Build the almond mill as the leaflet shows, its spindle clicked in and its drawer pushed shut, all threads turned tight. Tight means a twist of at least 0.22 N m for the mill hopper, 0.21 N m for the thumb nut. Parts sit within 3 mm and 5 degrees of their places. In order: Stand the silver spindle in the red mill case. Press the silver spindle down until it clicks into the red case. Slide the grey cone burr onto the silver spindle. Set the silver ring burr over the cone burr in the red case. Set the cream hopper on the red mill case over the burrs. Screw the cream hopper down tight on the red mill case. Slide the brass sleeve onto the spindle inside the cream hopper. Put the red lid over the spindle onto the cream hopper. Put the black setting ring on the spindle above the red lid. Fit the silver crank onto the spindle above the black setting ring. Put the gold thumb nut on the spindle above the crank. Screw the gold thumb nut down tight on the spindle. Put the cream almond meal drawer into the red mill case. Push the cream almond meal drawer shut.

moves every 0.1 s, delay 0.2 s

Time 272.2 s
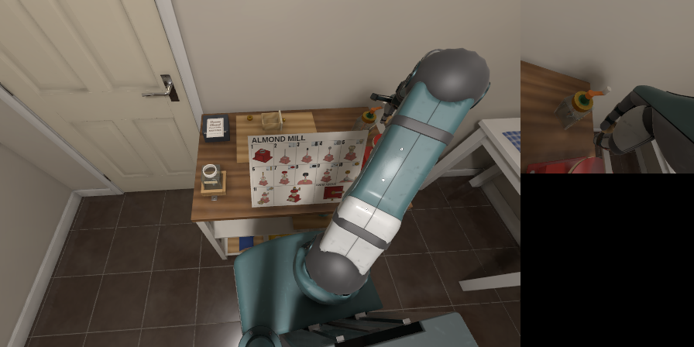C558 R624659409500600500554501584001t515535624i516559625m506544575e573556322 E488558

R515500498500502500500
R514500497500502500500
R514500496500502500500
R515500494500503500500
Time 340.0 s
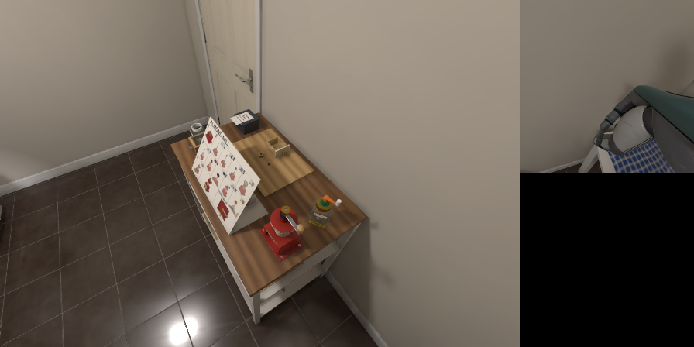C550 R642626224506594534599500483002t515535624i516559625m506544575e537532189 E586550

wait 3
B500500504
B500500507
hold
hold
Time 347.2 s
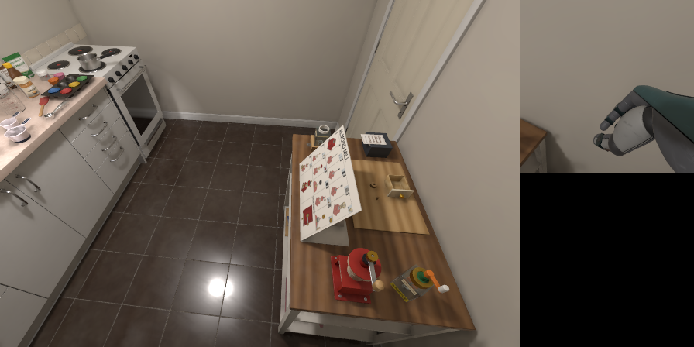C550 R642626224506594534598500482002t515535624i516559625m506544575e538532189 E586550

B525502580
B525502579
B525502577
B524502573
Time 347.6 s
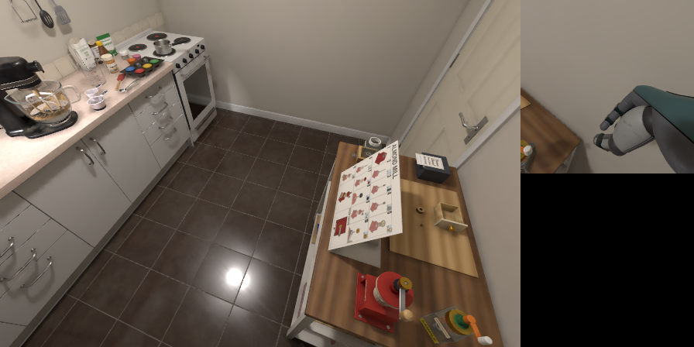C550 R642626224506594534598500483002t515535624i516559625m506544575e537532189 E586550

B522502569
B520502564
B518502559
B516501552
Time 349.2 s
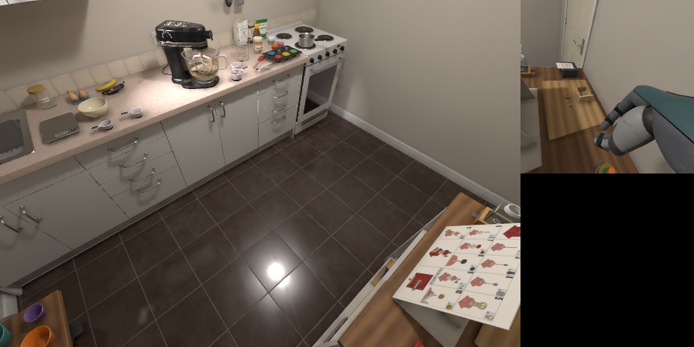C550 R642626224506594534598500482002t515535624i516559625m506544575e537532189 E586550

B500501570
R500500501 B500501568
B499501563
B499501556
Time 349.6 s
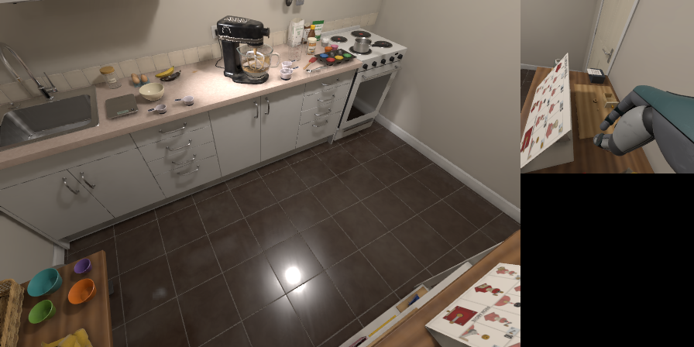C550 R642626224506594534598500482002t515535624i516559625m506544575e537532189 E586550

R500499499 B499501545
B500501530
B500501514
R501500499
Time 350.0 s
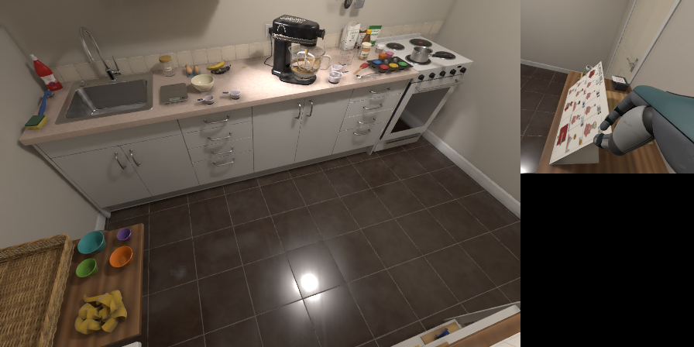C550 R642626224506594534598500482002t515535624i516559625m506544575e537532189 E586550

hold
hold
hold
hold
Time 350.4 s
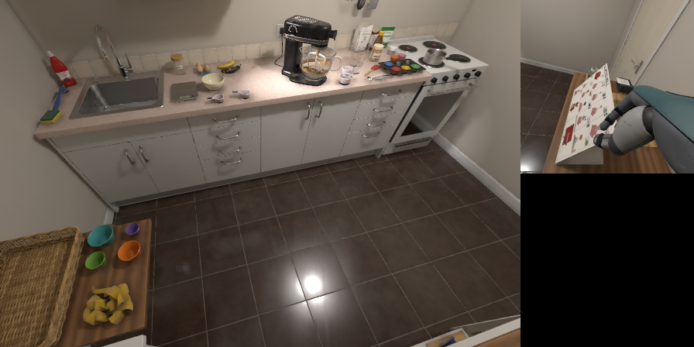C550 R642626223506594534598500482002t515535624i516559625m506544575e537532189 E586550

B500500500 E497501
E482501
E458502
E427504
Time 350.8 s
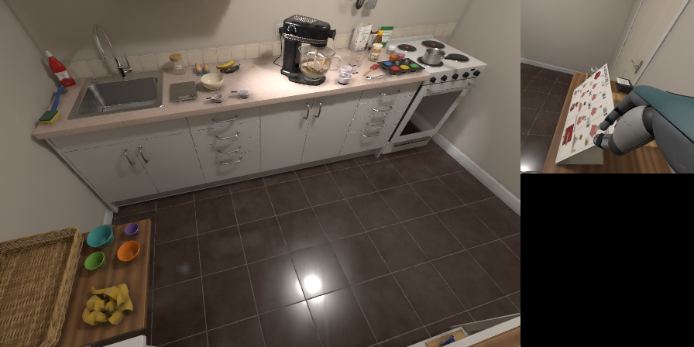C550 R643626226505594534599500484002t515535624i516559625m506544575e538532190 E585550

E398505
E372507
E353508
E342508
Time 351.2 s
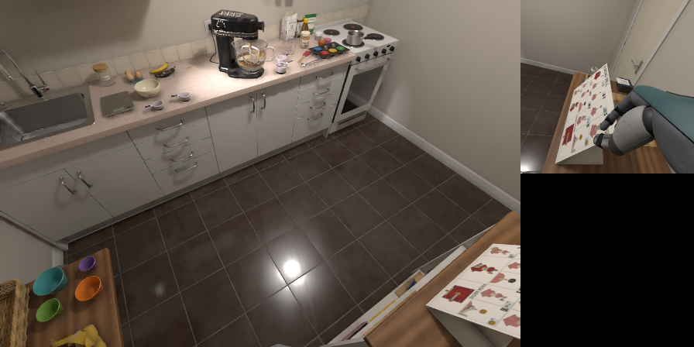C551 R633625280492594533597500523002t515535624i516559625m506544575e551531206 E562551

E338508
E343508
E356508
E376507
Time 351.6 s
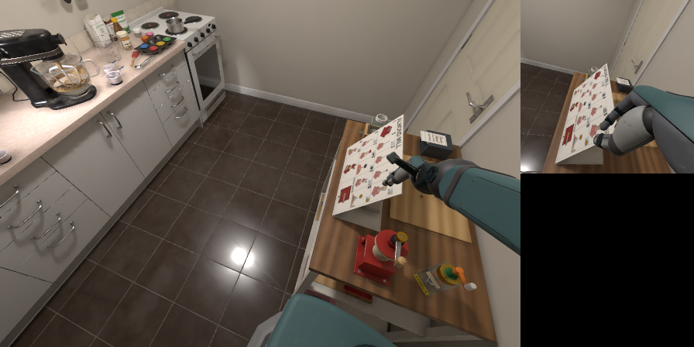C553 R571625352473594521560500580002t515535624i516559625m506544575e555530243 E523553

E403505
E435503
hold
hold
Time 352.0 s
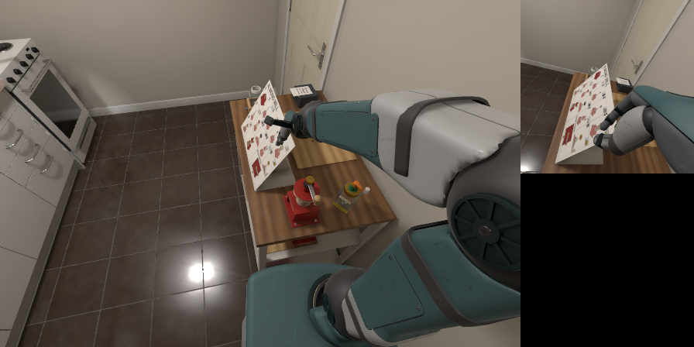C554 R512624370466594507520500598002t515535624i516559625m506544575e544530264 E497554

hold
hold
hold
hold
hold
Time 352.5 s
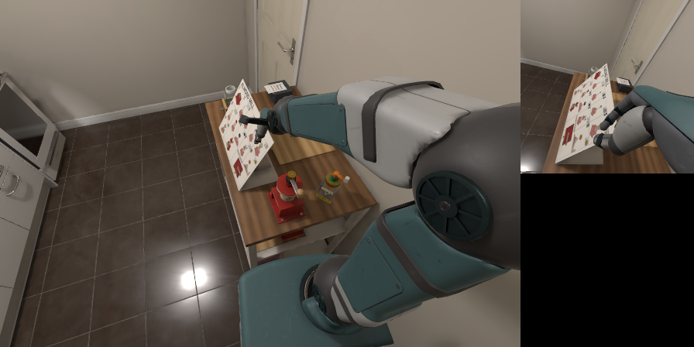C555 R501624370466594504512500599002t515535624i516559625m506544575e541530267 E493555

Rt500499500i500502500
Rt500491502i500513503m499501507
Rt500474503i501527503m499509530
Rt500461500i503534501m498535547
Rt500462497i507533497m500558541
Ri506523496m501553522
Ri505512497m502533504
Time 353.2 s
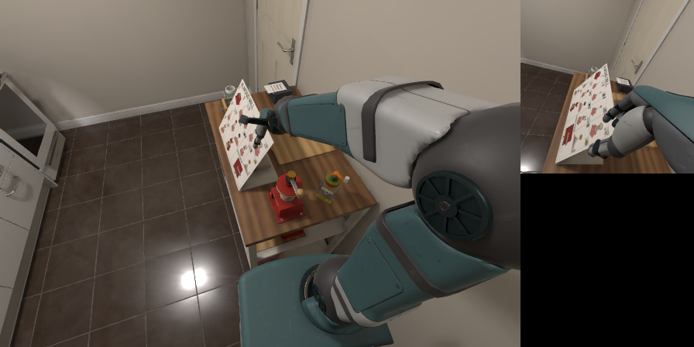C555 R501624370466594504512500599053t515506627i517589628m505561614e541530267 E493555

Rm501513500
hold
Rm500502500
R503500505500501500500t500510501i500489501m500489500
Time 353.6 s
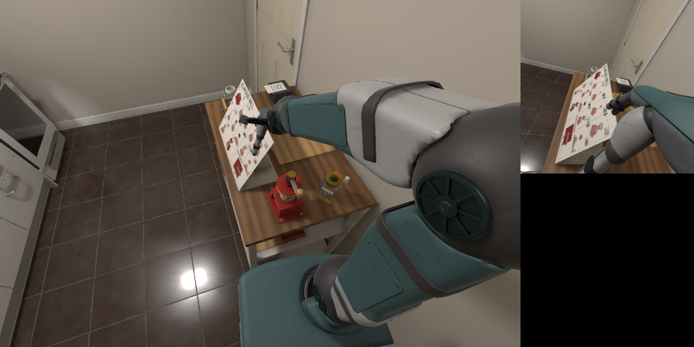C555 R501624370466594504512500599096t515488623i523605625m506606626e541530267 E493555

R510500515501502499500t500511501i500488501m500488499
R517500526502502497500t500514501i500488500m500489500
R522501534503502496500t500512500i500490500m500489500
R525503539504502495500t500512500i500489500m500488500
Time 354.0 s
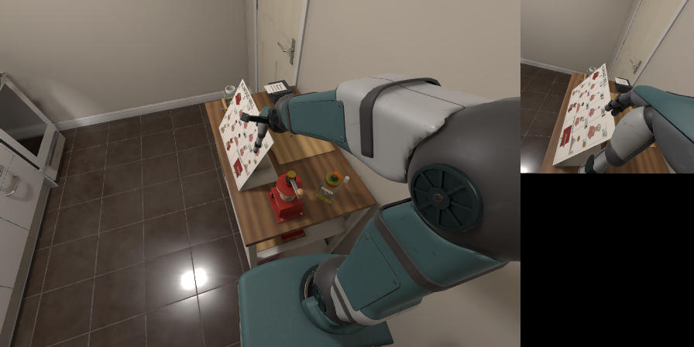C555 R503624374467594505514499599086t515496624i523596626m506598626e541530270 E493555

R527507541505501494500t500512500i500489500m500488500
R528512542505499493500t500505500i500496500m500495500
R528518542506498492500t500504500i500496500m500495500
R527524540506497491500t500501500i500498500m500498500
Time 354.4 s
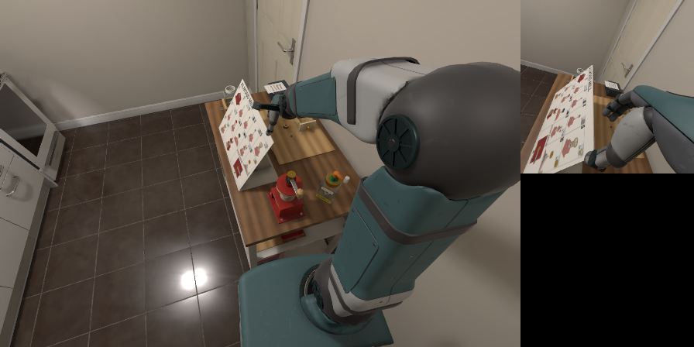C555 R513626390473596511515493599059t515510624i523583626m506585625e539531282 E493555

R525529537506496490500t501512499i500493499m500493499
R524531536506495490500t500504500i500498500m500497500
R523532536506495489500t500499500i501500500m500499500
R523533535506494489500t500495500m500502500
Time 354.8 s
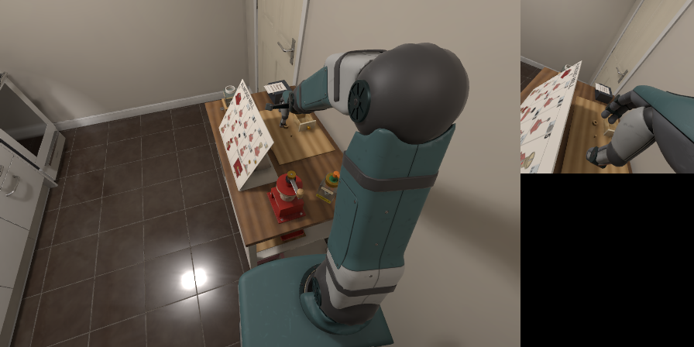C555 R526637409487598518508483598045t515518624i523577625m506578625e539539304 E493555

R523533535506494489500
R523533535506494488500i500501500
R522533535506494488500
R522533535506494488500
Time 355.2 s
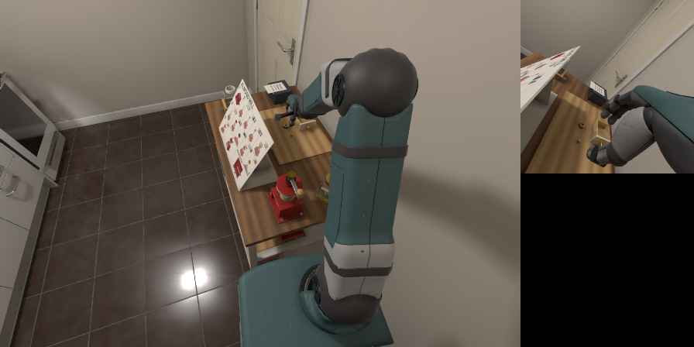C555 R534650423500597524497476597049t515515624i524579625m506579625e541547317 E493555

R522533534506495488500
R522533534505495489500
R522533535504496489500
R522533535504496489500
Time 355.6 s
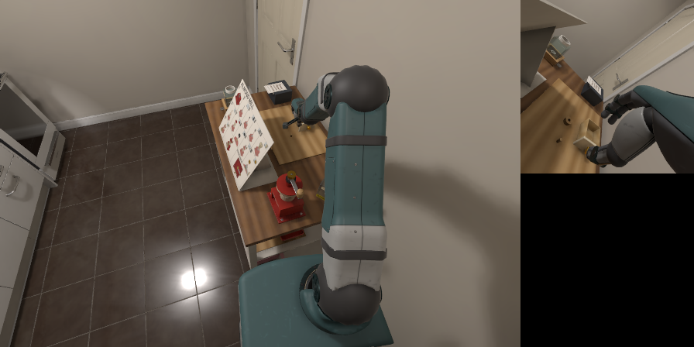C555 R544664439514594532484470594050t515514624i524579625m506579625e544561332 E493555

R521533534504496490500
R520531532504497491500
R518528530503498493500
R516524526502499494500
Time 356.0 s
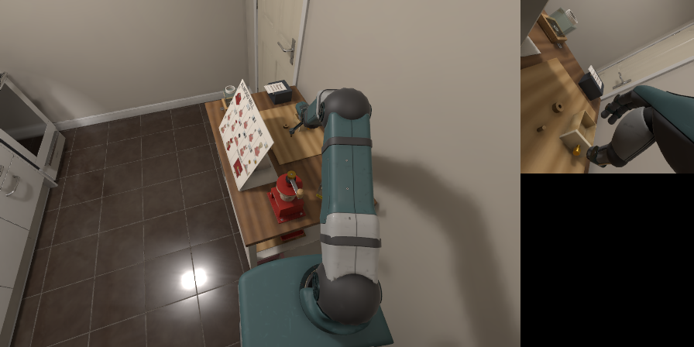C555 R555679454527589537474469592050t515514624i524579625m506579625e547580343 E493555

R514521523502499495500
R510515517502499497500
R504507508
hold
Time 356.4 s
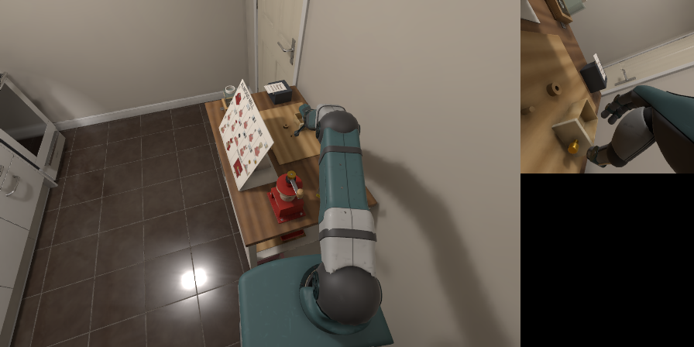C555 R562689466534585540469470590050t515514624i524579625m506579625e550599349 E493555

hold
hold
R500500500500500500500
R501501500
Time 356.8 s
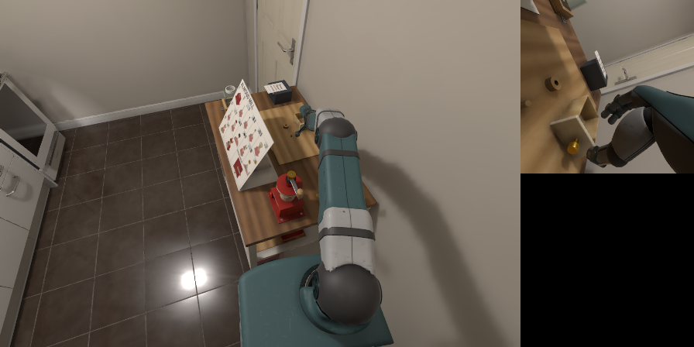C555 R563691468535584541468469590050t515514624i524579625m506579625e550603350 E493555

R503508502
R505516504
R505521503500500499500
R503522502
R501518501
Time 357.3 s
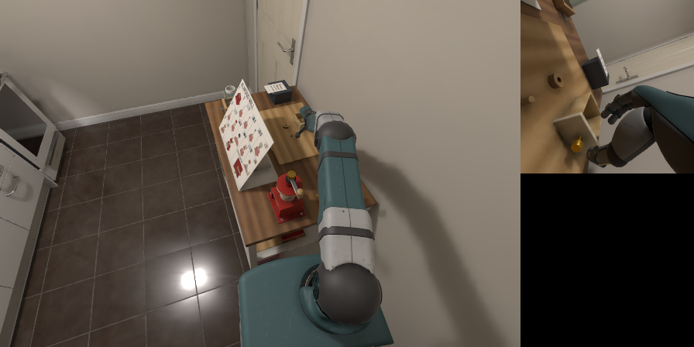C555 R565696469535584541469469590050t515514624i524579625m506579625e551610350 E493555

R500514500
R500508500
hold
hold
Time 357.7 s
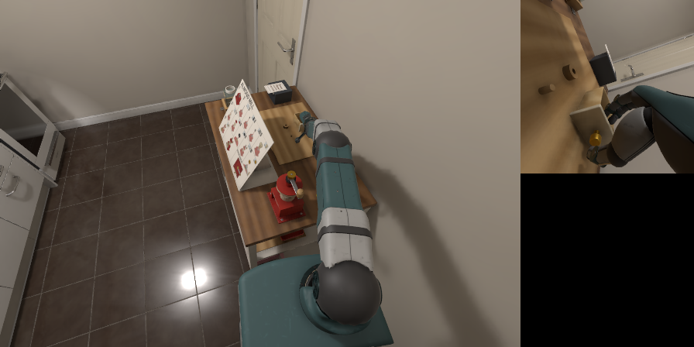C555 R565703469536584541468469590050t515514624i524579625m506579625e551615350 E493555

hold
Rt500505500i500495500m500496500
hold
Rt500505500i500495500m500496500
Rt500504500i500495500m500496500
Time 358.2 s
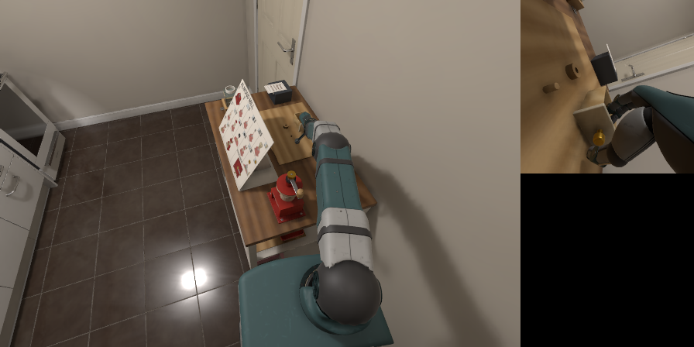C555 R565704469536584541468469590049t515515624i524578625m506579625e551616351 E493555

Rt500504500i500495500m500496500
Ri500495500m500496500
Rt500504500i500495500m500496500
Rt500504500i500495500m500496500
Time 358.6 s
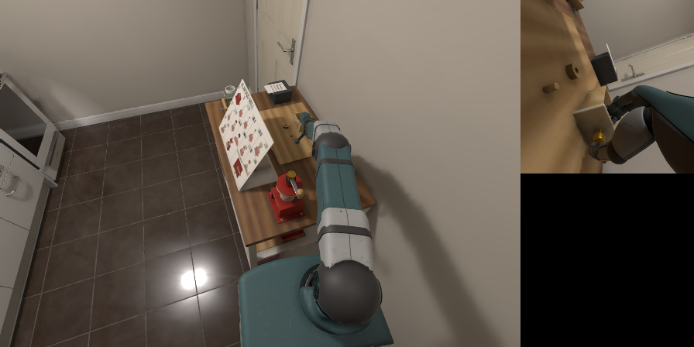C555 R565704469536584541468469590037t515521624i524572625m506573625e551616351 E493555

Rt500499500i500495500m500496500
Rt500502500i499499500m500499500
Rt500509498i499497499m500498499
Rt501516496i499495498m500496498
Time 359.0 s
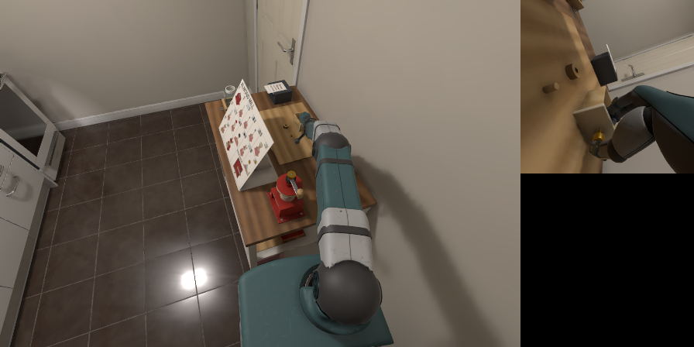C555 R565704469536584541468469590032t515521625i524566626m506570625e551616351 E493555

Rt501517496i499493498m500494498
Ri499492498m500492498
Ri499491498
hold
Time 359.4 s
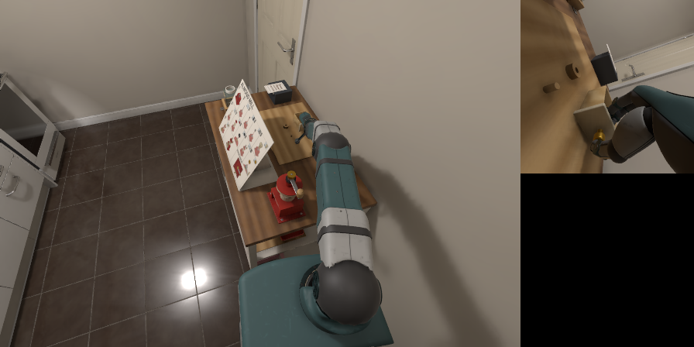C555 R565704469536584541468469590029t515524624i524567625m506569625e551616351 E493555

hold
R500491500
R500481500
R500472498
R499467494
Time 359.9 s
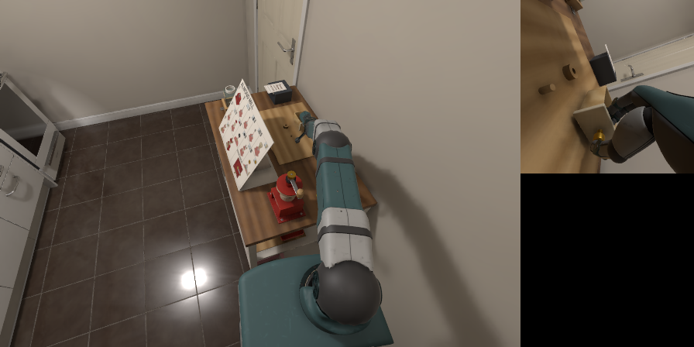C555 R565701469536584541468469590029t515524624i524566625m506569625e551615350 E493555

R496464484
R494463474
R493463467500499500500
R492464463
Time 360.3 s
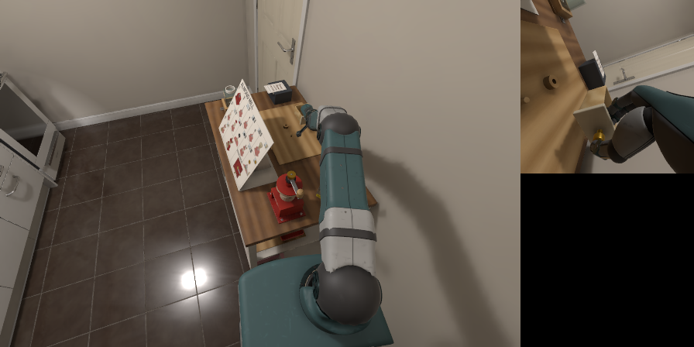C555 R564687464536584542468469590029t515524624i524566625m506569625e551599349 E493555

R492465462
R492466462
R492466462499499500500
R492466463
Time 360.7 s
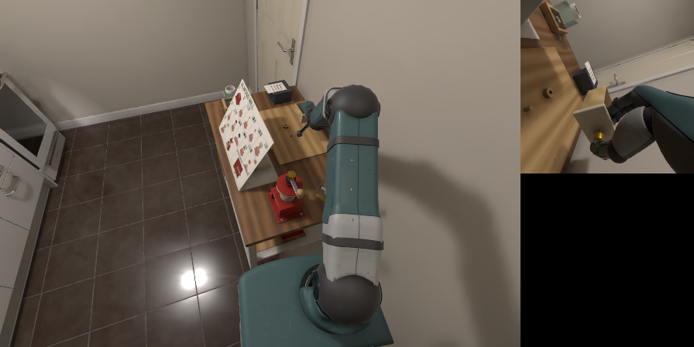C555 R560669447535583542467469589029t515524624i524566625m506569625e549570338 E493555

R492466463
R492466462500499500500
R492466462t502516497
R492466462499499500500
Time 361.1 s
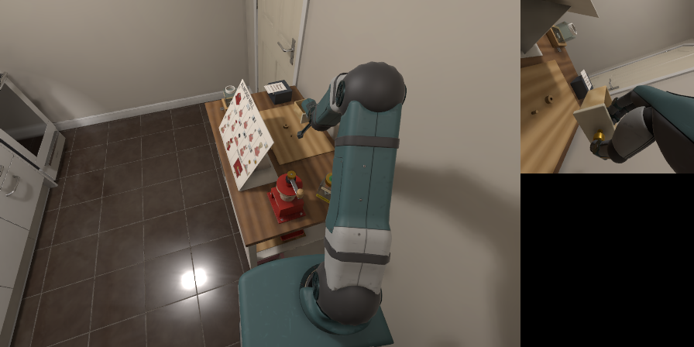C555 R557656432535583543466469589029t515524624i524566625m506569625e547556327 E493555

R492466462499499500500
R492466463
R491466463499499500500
R491466463499499500500
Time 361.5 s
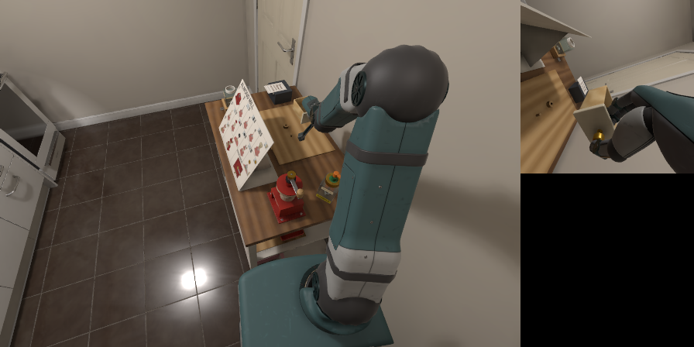C555 R553641416534583544464469588029t516524625i524566625m506569625e545542310 E493555

R492467464500499500500
R493468465500499500500
R493471469499499500500
R494475474499499500500
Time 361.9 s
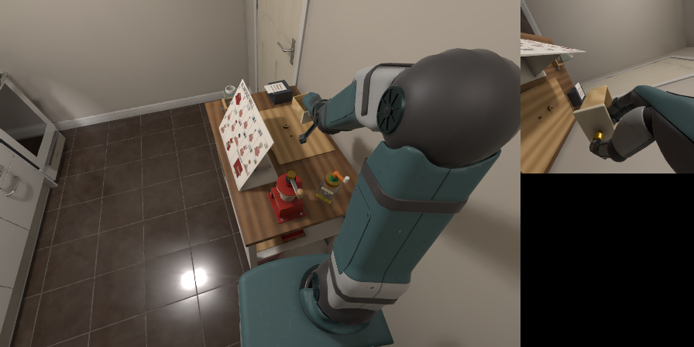C555 R549625398533583544462468587029t516524625i524566625m506569625e543532283 E493555

R496486485
R499496495
hold
R500500501
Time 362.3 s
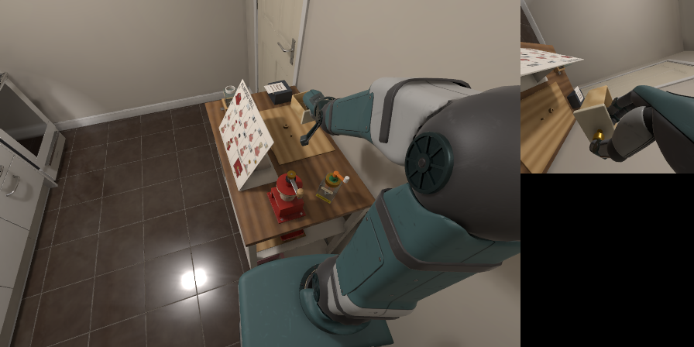C555 R547618390533583544461469587029t516524625i524566625m506569625e542530272 E493555

hold
B500500503
B499500508
B499500515
